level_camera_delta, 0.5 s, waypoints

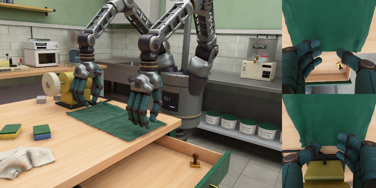R -300 367 1289, 1 100 1, -65 1 -76, 52, tips 0 -41 232, 37 39 235, 0 39 235, -37 39 234. L 42 368 994, 2 100 1, 65 -2 76, 52, tips 0 41 231, 37 -39 235, 0 -39 234, -37 -39 234. Camera 1308, 1 24 97, 100 -4 0

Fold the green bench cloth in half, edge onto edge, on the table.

R502530504500501500501t500500500i500501500m500500500r500500500 L499531500500501500501t500500500i500501500m500500500r500500500
